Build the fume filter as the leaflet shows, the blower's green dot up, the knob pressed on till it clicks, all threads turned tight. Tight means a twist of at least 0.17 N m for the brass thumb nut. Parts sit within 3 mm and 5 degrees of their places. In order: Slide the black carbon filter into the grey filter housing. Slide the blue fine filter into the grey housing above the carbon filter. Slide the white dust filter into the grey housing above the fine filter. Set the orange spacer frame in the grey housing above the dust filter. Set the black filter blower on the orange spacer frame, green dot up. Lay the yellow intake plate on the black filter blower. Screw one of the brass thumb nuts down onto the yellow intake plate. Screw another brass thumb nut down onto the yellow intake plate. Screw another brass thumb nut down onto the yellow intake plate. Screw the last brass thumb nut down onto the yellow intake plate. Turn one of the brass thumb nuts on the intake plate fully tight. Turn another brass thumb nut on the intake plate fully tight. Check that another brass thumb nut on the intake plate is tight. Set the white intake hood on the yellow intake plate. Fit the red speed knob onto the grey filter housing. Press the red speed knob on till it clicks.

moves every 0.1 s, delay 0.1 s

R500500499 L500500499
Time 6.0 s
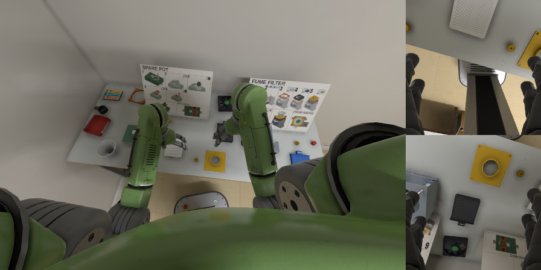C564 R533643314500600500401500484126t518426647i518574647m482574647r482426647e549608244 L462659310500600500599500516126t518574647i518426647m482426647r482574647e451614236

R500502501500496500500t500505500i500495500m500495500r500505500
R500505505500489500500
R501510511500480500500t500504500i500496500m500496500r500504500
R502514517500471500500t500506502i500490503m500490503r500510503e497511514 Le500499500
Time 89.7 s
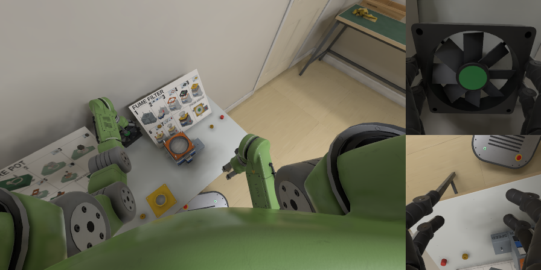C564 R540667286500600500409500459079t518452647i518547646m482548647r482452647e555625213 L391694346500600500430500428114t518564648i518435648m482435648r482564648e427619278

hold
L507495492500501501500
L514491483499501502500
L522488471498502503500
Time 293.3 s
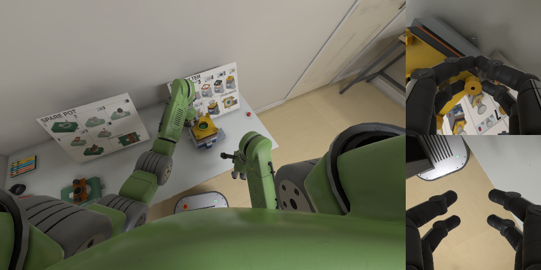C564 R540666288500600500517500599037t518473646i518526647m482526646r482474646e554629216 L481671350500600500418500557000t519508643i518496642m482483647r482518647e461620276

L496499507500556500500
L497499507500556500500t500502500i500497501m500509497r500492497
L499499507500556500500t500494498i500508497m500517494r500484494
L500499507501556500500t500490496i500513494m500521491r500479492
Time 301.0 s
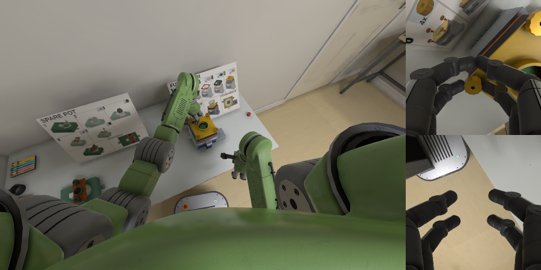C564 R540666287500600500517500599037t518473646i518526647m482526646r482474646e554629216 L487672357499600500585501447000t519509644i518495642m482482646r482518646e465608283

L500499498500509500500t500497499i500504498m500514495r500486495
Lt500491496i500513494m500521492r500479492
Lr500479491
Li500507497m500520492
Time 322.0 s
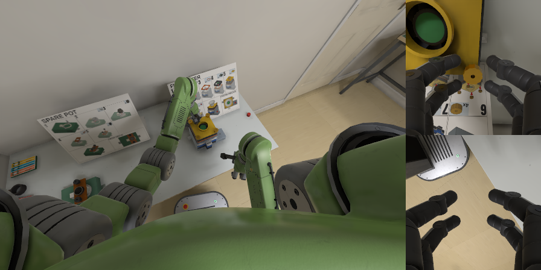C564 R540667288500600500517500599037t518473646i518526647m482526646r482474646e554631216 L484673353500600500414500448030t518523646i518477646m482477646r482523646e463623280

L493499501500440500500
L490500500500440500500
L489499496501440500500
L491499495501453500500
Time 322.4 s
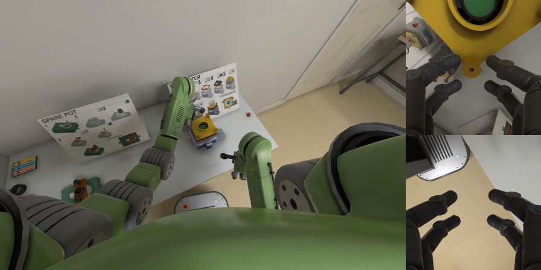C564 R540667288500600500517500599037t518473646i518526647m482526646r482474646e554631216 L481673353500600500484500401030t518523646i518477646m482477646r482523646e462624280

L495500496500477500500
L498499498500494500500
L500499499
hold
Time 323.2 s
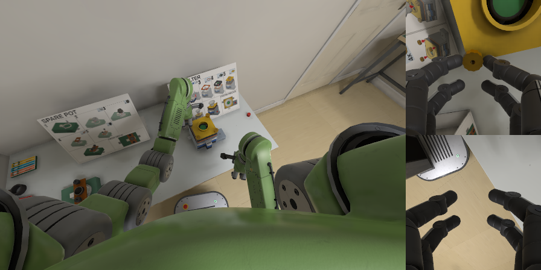C564 R540667288500600500517500599037t518473646i518526647m482526646r482474646e554631216 L480673352500600500514500401021t518518647i518480647m482483647r482517647e461626279

L500500500500502500500t500490495i500518492m500515493r500485493
L500500500500503500500t500489495i500519492m500514494r500486494
L500499501500515500500t500487496i500520493m500510496r500490496
L500499504500536500500t500487495
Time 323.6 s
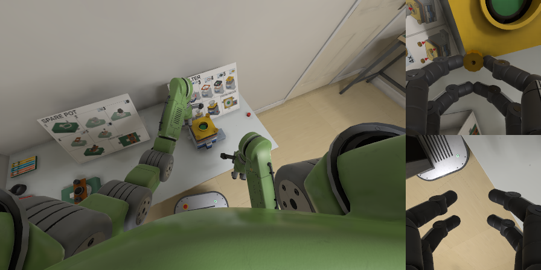C564 R540667288500600500517500599037t518473646i518526647m482526646r482474646e554631216 L480673353500600500509500400019t518517646i518482646m482494642r482506642e461625279

L501499507500551500500
L503499507500557500500i500520492
L505499506500558500500
L507499505500558500500
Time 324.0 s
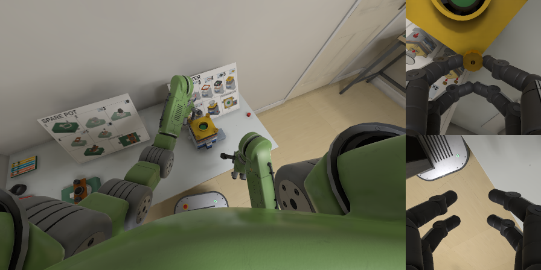C564 R540667288500600500517500599037t518473646i518526647m482526646r482474646e554631216 L480673356500600500441500419019t518517646i518482646m482494642r482506642e462623282

L507499504500557499500
L508499502500557499500
L509499500500557500500
L509499498500558500500
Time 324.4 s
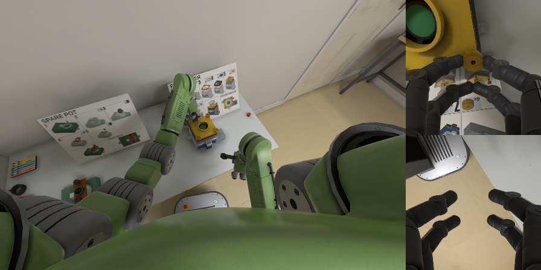C564 R540667287500600500517500599037t518473646i518526647m482526646r482474646e554631216 L484673358500600500401500489019t518517646i518482646m482494642r482506642e463620284

L509499496500558500500
L508499494500558500500
L507499492500557500500
L505499491500557499500
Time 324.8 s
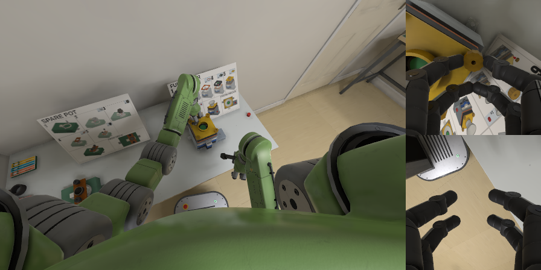C564 R540667287500600500517500599037t518473646i518526647m482526646r482474646e554631216 L487673357500600500425500566019t518517646i518482646m482494642r482506642e465618283

L503499492500545499500
L501499495500523500500
hold
hold
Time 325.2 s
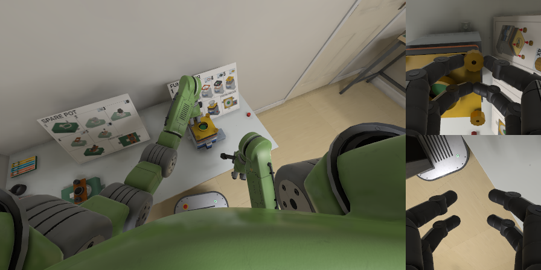C564 R540667287500600500517500599037t518473646i518526647m482526646r482474646e554631216 L489673355500600500468500595019t518518646i518483646m482494642r482506642e465618282

hold
L499499499500500500500
hold
hold
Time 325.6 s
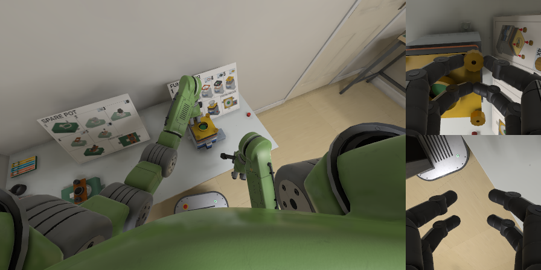C564 R540667287500600500517500599037t518473646i518526647m482526646r482474646e554631216 L489673355500600500468500595019t518517646i518483646m482494642r482506642e465618282

L499499499500498500500t500488495i500517493
L498499499500494500500t500494498i500508498m500503499r500497499
L497499501500478500500t500501500i500499500m500499500r500501500
L496499503501461500500
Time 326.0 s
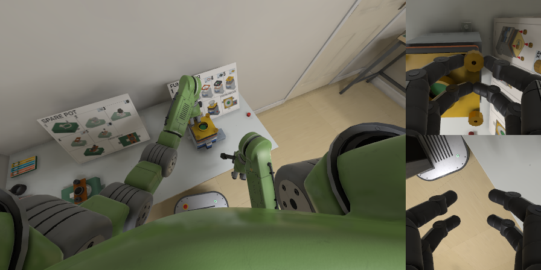C564 R540667287500600500517500599037t518473646i518526647m482526646r482474646e554631216 L488673355500600499461501592020t518518646i518482646m482494642r482506642e465618282

L494499504501452500500t500501500i500498500m500498500r500502500
L494499504500451500500t500502500i500498500m500498500r500502500
L493499503500451500500t500503500i500497500m500497500r500503500
L493499502500451500500t500502500m500496501r500504501
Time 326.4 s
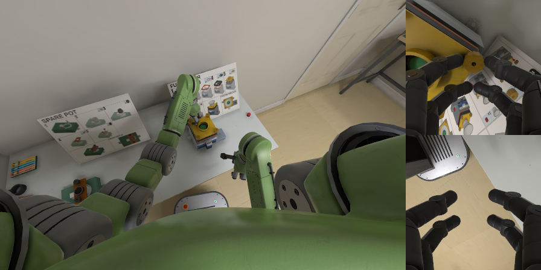C564 R540667288500600500517500599037t518473646i518526647m482526646r482474646e554631216 L486673357500600500412500547025t518521646i518480646m482492642r482509642e465619283

L492500500500451500500i500499500m500491503r500509503
L492499500500454500500m500490503r500510503
L495499499500470500500m500491502r500508502
Li500499500m500494501r500505501
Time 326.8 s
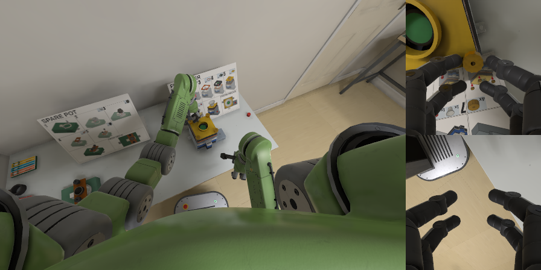C564 R540667288500600500517500599037t518473646i518526647m482526646r482474646e554631216 L483673358500600500402500483028t518522646i518478646m482482645r482518645e463620284

Lm500497501r500503501
Lm500498501r500502501
Lt500498500i500503500m500501501r500499501
L499500499500501500500t500496500i500505500m500504500r500496500
L499500499500502500500t500496500m500505500
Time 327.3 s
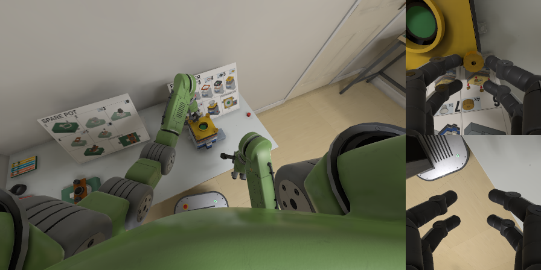C564 R540667288500600500517500599037t518473646i518526647m482526646r482474646e554631216 L483673358500600500402500479026t518521646i518479646m482479647r482521646e463620284

L500500499500502500500t500496500i500505500m500505500r500495500
L500499499500502500500t500501500i500499500m500504500r500496500
L500499499500503500500t500501500i500499500m500504500r500496500
L500500499501506500500t500496499i500506498m500504499r500497499
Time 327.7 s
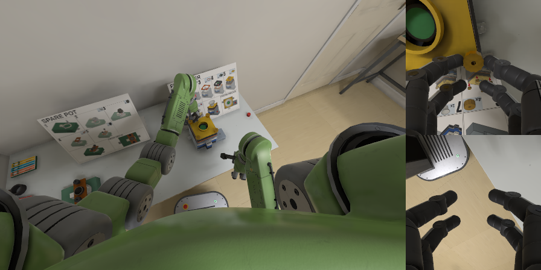C564 R540667288500600500517500599037t518473646i518526647m482526646r482474646e554631216 L483673358500600500402500482024t518520647i518480647m482484646r482516646e463620284

L503500499501519500500t500490497i500515495m500510496r500490496
L505499499500534500500t500486494i500522491m500516492r500484492
L506499498500542500500t500486494m500514493r500486493
L507499497500543500500t500486495i500521492m500510496r500490496
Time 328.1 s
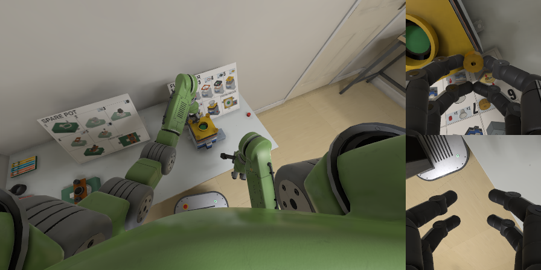C564 R540667288500600500517500599037t518473646i518526647m482526646r482474646e554631216 L485673358500600500401500516019t518517646i518482646m482494642r482506642e464620284

L506499496500543500500r500491497
L505499495500541500500
L503499496500527500500t500485494r500491496
hold
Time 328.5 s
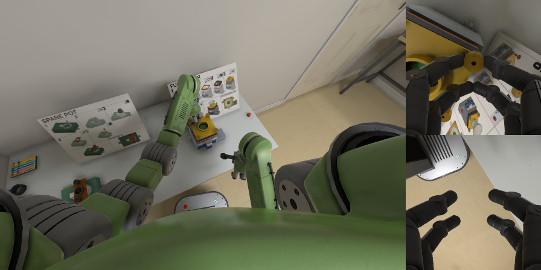C564 R540667287500600500517500599037t518473646i518526647m482526646r482474646e554631216 L487673357500600500427500568019t518517646i518483646m482494643r482506643e465619283

hold
hold
L499499499500498499500t500493498i500510497m500505498r500495498
L499499499500494499500t500501500i500501500m500501500r500499500
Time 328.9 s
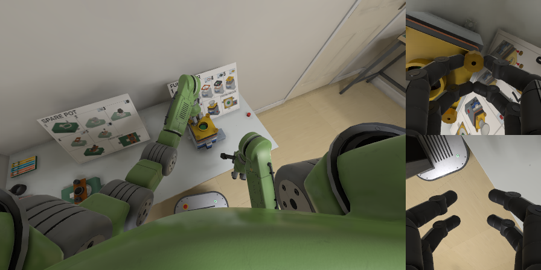C564 R540667287500600500517500599037t518473646i518526647m482526646r482474646e554631216 L487673356500600500429500571019t519517646i518483646m482494643r482506643e465619283

L496499501500477500500i500499500m500499500r500501500
L494499502500458500500t500501500i500499500m500498500r500502500
L492499502500448500500t500501500i500498500m500498500r500502500
L491500501500447500500t500502500i500498500m500497500r500503500
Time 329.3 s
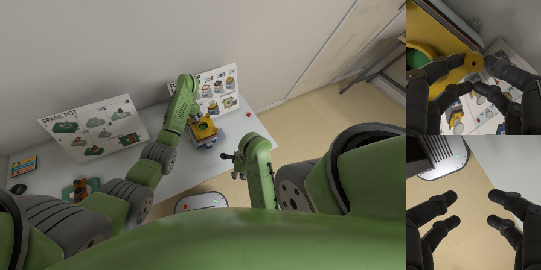C564 R540667288500600500517500599037t518473646i518526647m482526646r482474646e554631216 L486673357500600500407500536023t519520647i518481647m482492644r482508643e464619284

L491499499500447500500t500505499i500495499m500489501r500511501
L491499498500447500500m500488502r500512502
L492500496500447500500t500501500i500498500m500489502r500511502
L493500495500447500500r500507502
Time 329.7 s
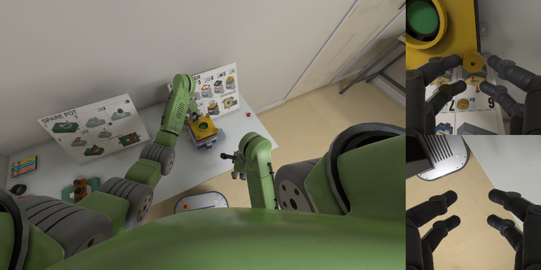C564 R540667288500600500517500599037t518473646i518526647m482526646r482474646e554631216 L482673357500600500408500461032t519524646i518477646m482482645r482518645e463621283

L494500493500447500500m500496501
L495499492500447500500
L496499492500447500500
L497499492500450500500
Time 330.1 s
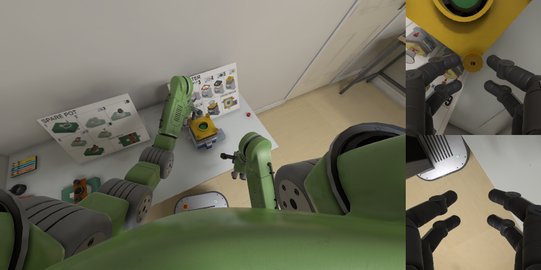C564 R540667288500600500517500599037t518473646i518526647m482526646r482474646e554631216 L480673355500600500461500408031t519523647i518477647m482477646r482523646e462624281

L498499494500468500500
L500500497500488500500
L500500499
hold
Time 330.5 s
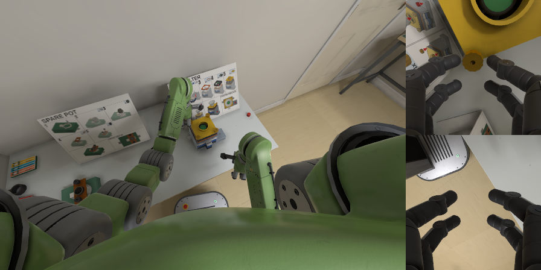C564 R540667288500600500517500599037t518473646i518526647m482526646r482474646e554631216 L480673353500600500498500400031t519523647i518477647m482477646r482523646e461625280

L500499499500498500500t500497500i500503500m500502500r500498500
L500499497500487500500t500492500i500508500m500508500r500492500
L500499495500478500500t500496499i500506499m500505499r500495499
L499500496500483500500t500484494i500523491m500523491r500477491
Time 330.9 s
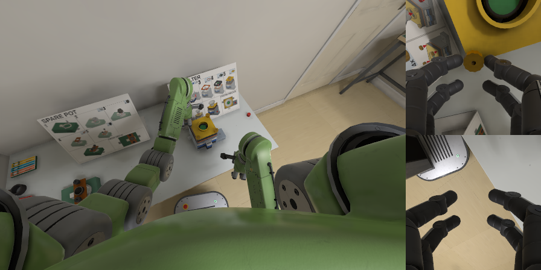C564 R540667288500600500517500599037t518473646i518526647m482526646r482474646e554631216 L480673353500600500510500401022t519519647i518480647m482481646r482519646e461625279

Lt500472485i500540476m500538478r500462477
L499499499t500465478i500549463m500543468r500457467
Li500548464m500533474r500466474
L499498499500501500500t500464478i500549464m500534474r500465474
L499498499500503500500
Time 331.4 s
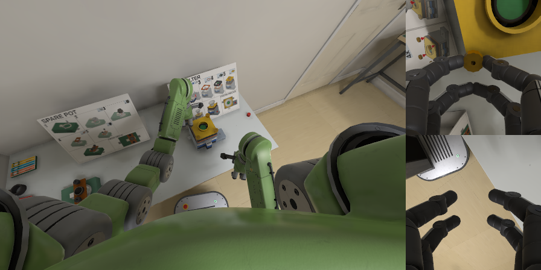C564 R540667288500600500517500599037t518473646i518526647m482526646r482474646e554631216 L480673352500600500520500402017t519516645i518483645m482495640r482505640e461626279

L499498501500512500500
L499498503500522500500
L499498503500527500500
L500498504500529500500
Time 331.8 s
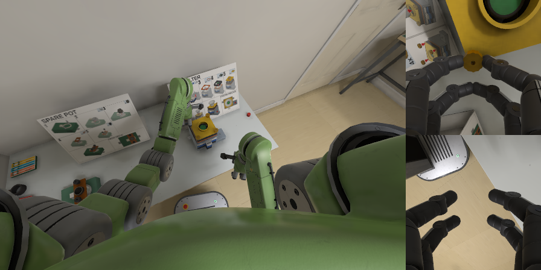C564 R540667287500600500517500599037t518473646i518526647m482526646r482474646e554631216 L479673353500600500504500400017t519516645i518483646m482495641r482504641e461625279

L501498504500529499500
L501498503500527499500
L501498501500517500500
L500498500
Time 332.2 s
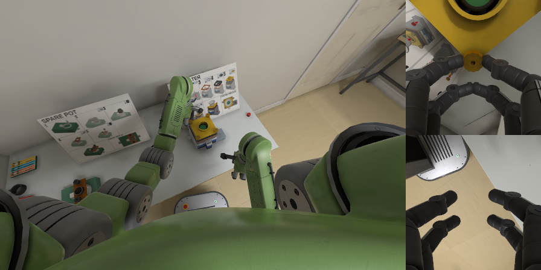C564 R540667287500600500517500599037t518473646i518526647m482526646r482474646e554631216 L480673355500600500464500407017t519515645i518483646m482495641r482504641e462624281

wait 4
L500498499
hold
hold
L501497500500512499500
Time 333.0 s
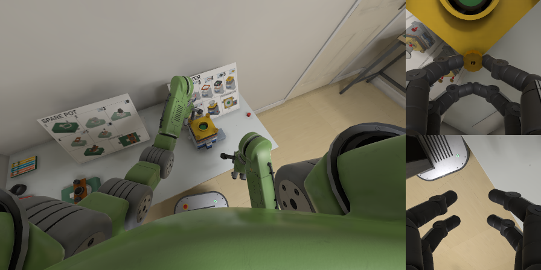C564 R540667287500600500517500599037t518473646i518526647m482526646r482474646e554631216 L480673355499600500459499409017t519516645i518483646m482495641r482504641e462624281

L502497502500524499500
L503498503500529500500
L503498502500528500500
L503497501500527499500
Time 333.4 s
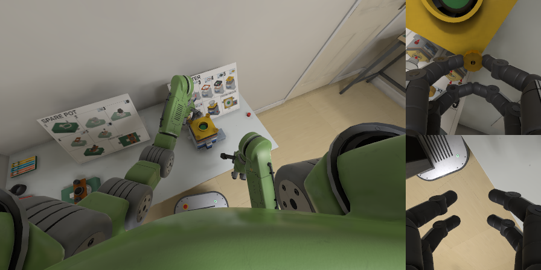C564 R540667287500600500517500599037t518473646i518526647m482526646r482474646e554631216 L481673356499600500437499423017t520516645i518483646m482495641r482504641e462623282

L503498501500525499500
L502498500500517500500
hold
Lt498465478i501550463
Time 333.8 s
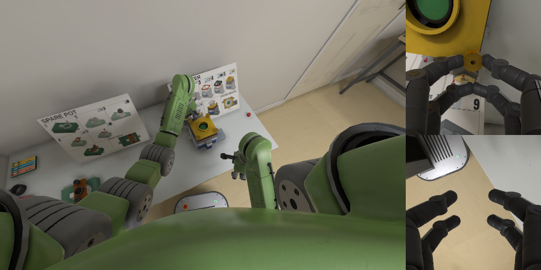C564 R540667287500600500517500599037t518473646i518526647m482526646r482474646e554631216 L482673357500600500415500447017t520516645i518483646m482495641r482504641e463622283

hold
L501498498500502499500
L501498499500508500500i501550463
L502497500500514500500i501550463
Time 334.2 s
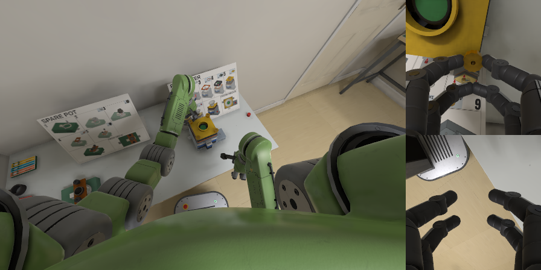C564 R540667287500600500517500599037t518473646i518526647m482526646r482474646e554631216 L482673357500600500414500448017t519516645i518483646m482495641r482504641e463622283

L502498499500512500500i501550463
L501498499i501550463
Li501550463
Li502550463
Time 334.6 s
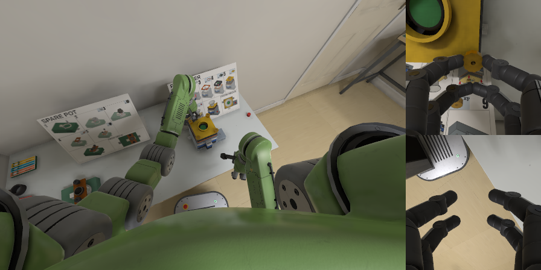C564 R540667287500600500517500599037t518473646i518526647m482526646r482474646e554631216 L482673357500600501408500460017t519516645i518483646m482495641r482504641e463621283

L500498499500502500500i502550463
L501498499500509500500i502550463
L502498499500515500500i502550463
L502498499499512500500i502550463
Li502550463
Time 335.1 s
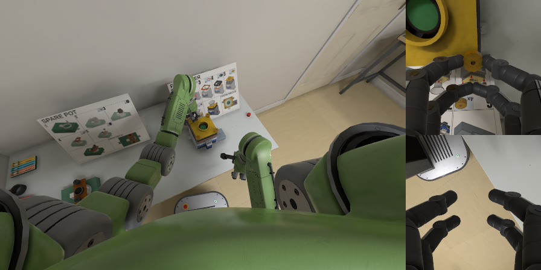C564 R540667287500600500517500599037t518473646i518526647m482526646r482474646e554631216 L483673358500600501405500469017t519516645i518483646m482495641r482504641e463621283

Li502550463
Li502550463
L501497498500503499500i502550463
L502497498500509499500i502550463
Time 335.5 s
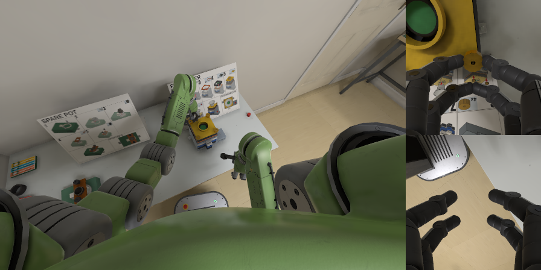C564 R540667287500600500517500599037t518473646i518526647m482526646r482474646e554631216 L483673358500600500404500473017t519516645i518483646m482495641r482504641e464621283

L502498499500515500500i502550463
L501497501501512501500i502549463
Li502549464
L499498502500501500500i502548464
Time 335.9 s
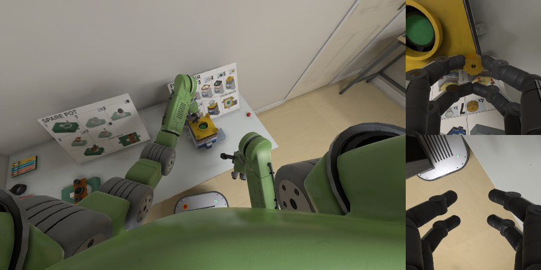C564 R540667288500600500517500599037t518473646i518526647m482526646r482474646e554631217 L484673358500600500401500487016t519516645i518484645m482495641r482504641e464621284

Li502548464
Lt499472486i502540476m500528482r500472482
Lt500490496i501515494m500510495r500490495
Lt500501500i500500501m500501500r500499500
